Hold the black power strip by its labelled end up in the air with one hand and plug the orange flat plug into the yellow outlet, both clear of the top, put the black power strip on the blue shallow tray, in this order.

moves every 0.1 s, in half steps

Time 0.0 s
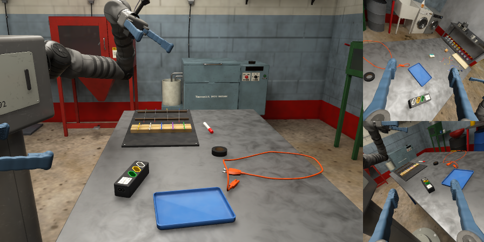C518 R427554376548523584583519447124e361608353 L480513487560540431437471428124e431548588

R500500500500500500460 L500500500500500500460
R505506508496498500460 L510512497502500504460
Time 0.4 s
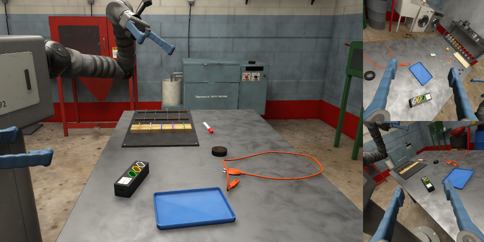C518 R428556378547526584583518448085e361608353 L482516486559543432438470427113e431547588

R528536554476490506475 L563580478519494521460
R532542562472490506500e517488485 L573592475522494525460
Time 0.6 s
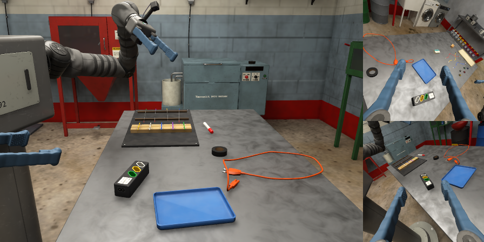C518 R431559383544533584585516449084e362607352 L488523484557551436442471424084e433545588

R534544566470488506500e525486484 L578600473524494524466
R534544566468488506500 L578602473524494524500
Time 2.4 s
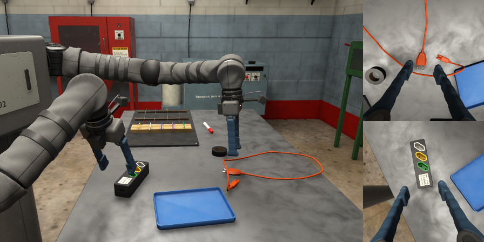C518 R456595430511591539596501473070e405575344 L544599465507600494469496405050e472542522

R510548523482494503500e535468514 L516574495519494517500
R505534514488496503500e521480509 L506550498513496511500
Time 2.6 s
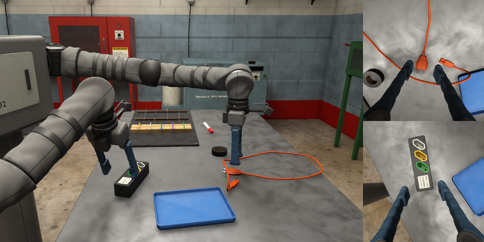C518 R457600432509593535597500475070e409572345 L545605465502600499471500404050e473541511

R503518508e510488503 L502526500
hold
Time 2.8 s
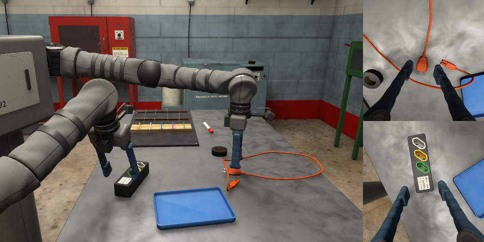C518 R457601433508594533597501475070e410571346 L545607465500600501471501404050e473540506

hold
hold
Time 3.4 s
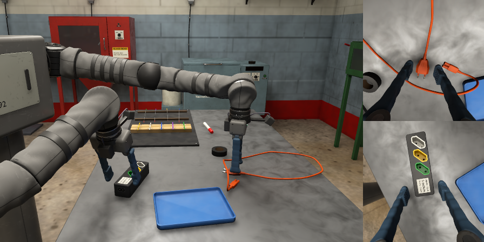C518 R458607435508594533597500475070e410573347 L545612465500600501471501404050e472542505

R507554520 L502540500
R505544516 L502530500
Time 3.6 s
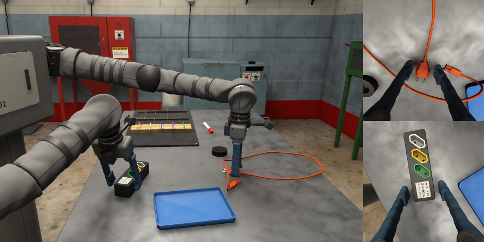C518 R458611436509594533597500475070e409574347 L545616465500600500472500404050e472544504

R503530512 L500520500
R502518506 L500512500
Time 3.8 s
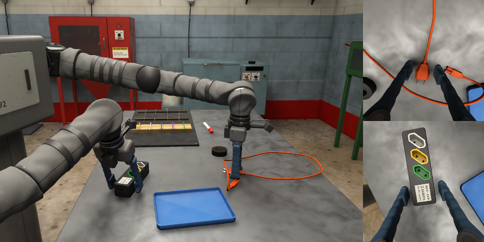C518 R458614437509594533597500475070e409575348 L545617465500600500472500404050e472545504

hold
hold
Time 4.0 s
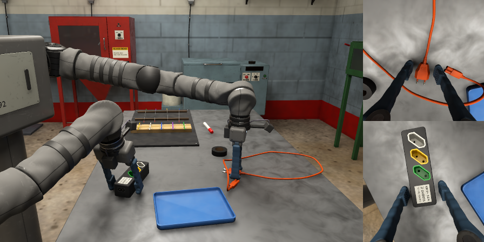C518 R459615437509594533597500475070e409576348 L545617465500600500472500404050e472545504

R500502500
R500500500500500500460 L500506500500500500490
R500500500500500500460 L500506500500500500490
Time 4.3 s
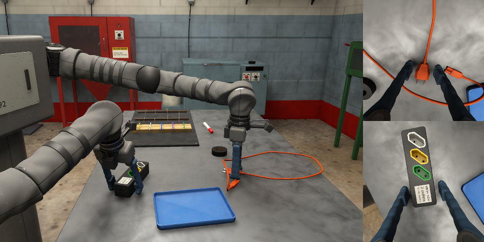C518 R459615437509594533597499475070e409576348 L545617465500600500472500404050e472545504

R500500500500500500460 L500506500500500500490
R500500500500500500460
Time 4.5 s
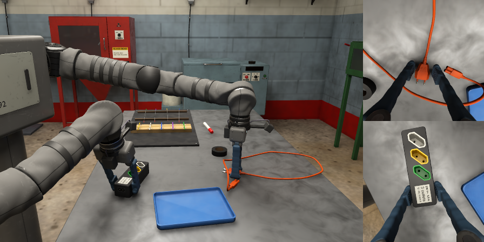C518 R458615437509594533597499475049e409576348 L545617465500600500472500404041e472545504

R500500500500500500460 L500506500500500500490
R500500500500500500490 L500506500500500500490
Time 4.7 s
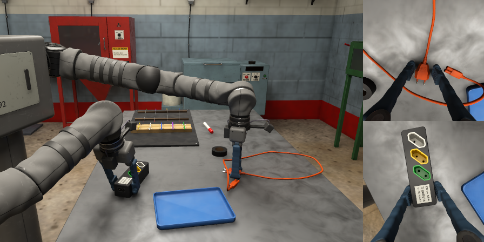C518 R458615437509594533597499475049e409576348 L545617465500600500472500404041e472545504

R500500500500500500490 L500506500500500500490
R500500500500500500490 L500506500500500500464
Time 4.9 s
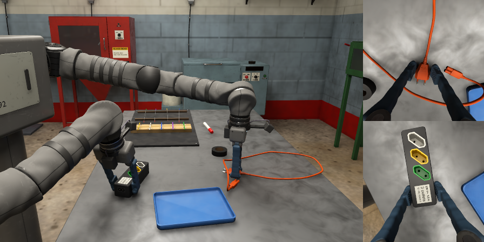C518 R458615437509594533597499475049e409576348 L545617465500600500472500404034e472545504

hold
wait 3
R502496500 L502500500
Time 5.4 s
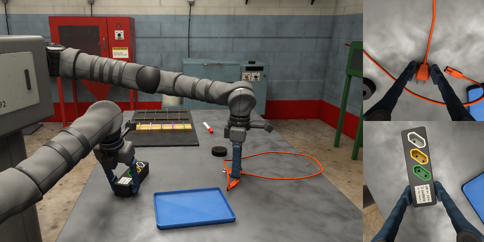C518 R458615437509594533597499475049e409576348 L545617465500600500472500404034e472545504

R502488500 L508492499
R504468500502498498500 L512474497498504498500
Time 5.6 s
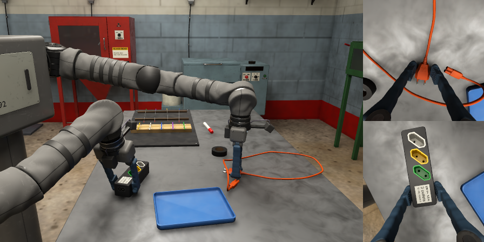C518 R459614437509594533597499475049e409575348 L546617465500600500472500404034e472545503

R506444500507492491500 L516448495496510496500
R518432497511486483500 L516426493492518495500
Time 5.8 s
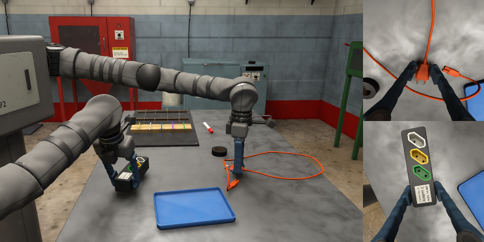C518 R459609437511593535597497477049e410574348 L547612464501600498468499405034e472543503

R534436494516482475500 L511414491490522495500
R547448491518480469500 L497414490485528493500
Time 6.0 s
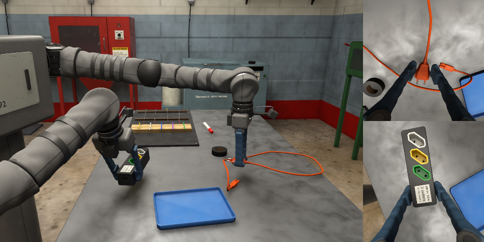C518 R462603437515591540598491483049e409572346 L548605464503600495462497408034e473540505

R553458488522478466500 L477422487483534491500
R555464488522476466500e467524482 L459432487479538491500
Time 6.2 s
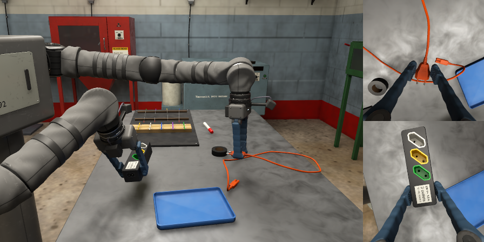C518 R467600436521586546598482489049e407573343 L546598462506599490452494412034e473538512

R557468488520476467500 L443440486477540491500
R559472490520476467500 L437448484477540491500
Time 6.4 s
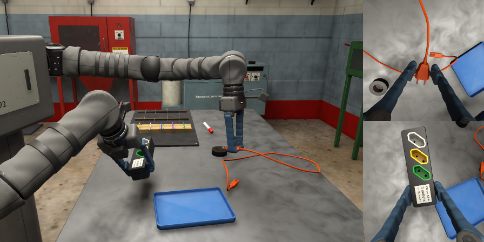C518 R472597435526581553596473495049e404575342 L541593461507598483442490419034e473538522

R559472490520476467500 L433452484479542491500
R559472488522478466500 L431456483479542491500
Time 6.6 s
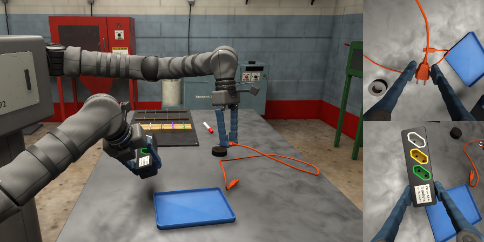C518 R477595434529575559593464500049e402576342 L536589460508597477432488427034e471539530

R557472486522478466500 L431458483479542491500
R551474489520480469500 L429458483477540491500
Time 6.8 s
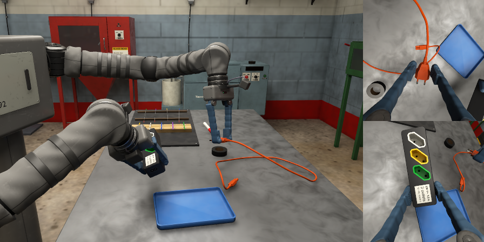C518 R482593433532568566589455503049e400578341 L530585458507595470424486437034e470540536

R544478491514482475500 L429458483478540493500
R530484494511488481500 L429458483480540493500
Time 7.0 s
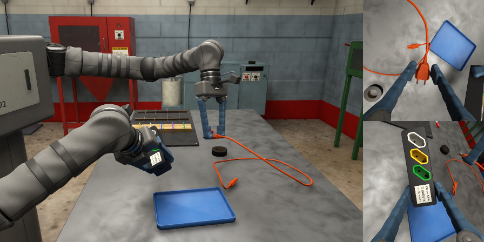C518 R485591432533563571585448506049e399579341 L524581457506593463417484447034e468541542

R516490497 L429458483479542491500
L429458483479542491500e481518539
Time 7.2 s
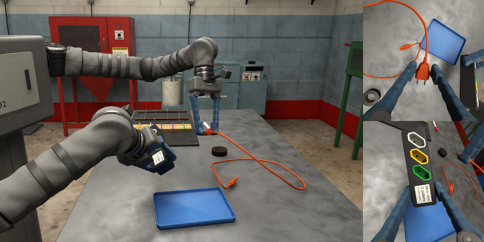C518 R487590432534561572584446507049e399580342 L518578456504590457410484459034e466542546

L429458485477542491500
L431458485477540491500
